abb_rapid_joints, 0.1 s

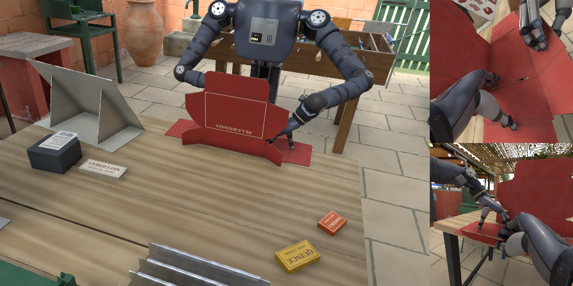R joints 34 24 -89 112 -41 -54 118, 421 111 830, 37 67 -65, 86 3 51, 0, tips 13 37 124, 21 49 124, 4 50 125, -13 52 121, -29 50 109. L joints 45 45 -55 88 86 -59 -45, 541 185 797, 1 -1 -100, -33 94 -2, 96, tips 15 13 123, 21 -106 124, 3 -107 125, -12 -107 121, -28 -104 102. Torso joints 672. Base. Camera 1594 269 1422, -81 -26 -52, -33 94 5
T_ROB_R: MoveAbsJ [34.0,24.3,-88.7,112.2,-41.3,-54.1,117.7], vmax, fine, tool0;
T_ROB_R: g_MoveTo 0.0;
T_ROB_R: Set_thumb [13.4,36.8,124.3];
T_ROB_R: Set_index [20.7,49.0,124.0];
T_ROB_R: Set_middle [4.1,50.5,125.4];
T_ROB_R: Set_ring [-13.3,51.9,121.1];
T_ROB_R: Set_little [-28.8,50.0,109.4];
T_ROB_L: MoveAbsJ [45.2,45.1,-55.4,87.6,85.5,-59.0,-44.9], vmax, fine, tool0;
T_ROB_L: g_MoveTo 96.0;
T_ROB_L: Set_thumb [14.8,12.6,122.9];
T_ROB_L: Set_index [21.4,-106.0,124.1];
T_ROB_L: Set_middle [3.1,-107.0,125.2];
T_ROB_L: Set_ring [-12.4,-106.6,121.2];
T_ROB_L: Set_little [-27.7,-104.4,102.2];
Set_torso [672.2];
Set_base [0.0,0.0,0.0];

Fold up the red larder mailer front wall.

T_ROB_R: MoveAbsJ [38.9,24.2,-87.6,113.8,-25.0,-55.7,114.8], vmax, fine, tool0;
T_ROB_R: Set_thumb [16.4,66.3,110.6];
T_ROB_R: Set_index [20.4,43.4,121.3];
T_ROB_R: Set_middle [4.7,43.3,121.7];
T_ROB_R: Set_ring [-13.2,50.7,121.0];
T_ROB_R: Set_little [-26.0,45.1,107.3];
T_ROB_L: MoveAbsJ [45.4,44.6,-56.0,86.9,85.0,-59.5,-44.7], vmax, fine, tool0;
T_ROB_L: Set_thumb [15.3,12.0,123.1];
T_ROB_L: Set_index [20.8,-105.4,124.6];
T_ROB_L: Set_middle [3.6,-107.7,125.8];
T_ROB_L: Set_ring [-12.0,-106.2,121.6];
T_ROB_L: Set_little [-27.7,-104.7,102.2];
